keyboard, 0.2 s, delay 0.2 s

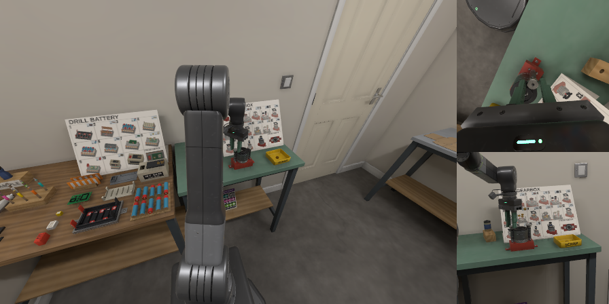R 38 459 651, 0 100 -1, -81 0 59, 30. Base. Camera 1427, 0 59 80, 100 0 0

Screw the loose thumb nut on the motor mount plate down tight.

> x30
